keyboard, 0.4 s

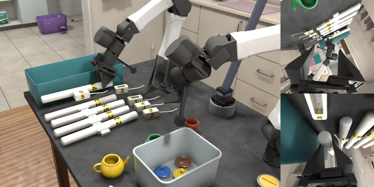R -158 565 1098, -55 81 -21, 50 11 -86, 29. L 49 438 765, -53 57 63, -82 -54 -21, 75. Camera 629, 0 49 87, 100 0 0

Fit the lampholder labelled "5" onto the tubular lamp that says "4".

R> a5 f33 w9 x10 L> x1
